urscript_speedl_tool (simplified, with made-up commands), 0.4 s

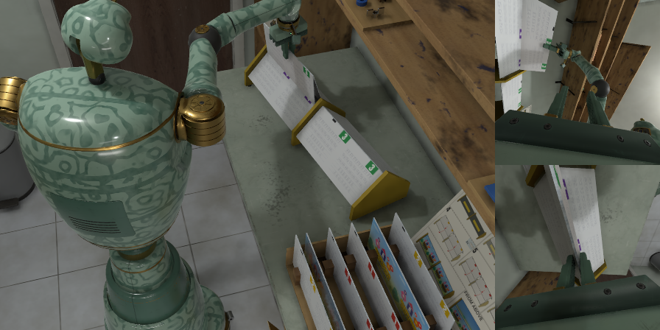R 112 1122 1487, 5 99 12, -89 10 -45, 11. L -258 1205 1347, 75 -64 17, -63 -77 -13, 36. Base. Camera 1357, -1 74 67, 100 2 0

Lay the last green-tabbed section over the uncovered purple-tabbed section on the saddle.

right: speedl(in_tool([0.005, -0.046, 0.071, -0.05, 0.00, 0.00]), a=5)
right: rq_move(227)
left: speedl(in_tool([0.000, 0.000, 0.000, 0.00, 0.00, 0.00]), a=5)
left: rq_move(172)
set_base([0.000, 0.000, 0.000])
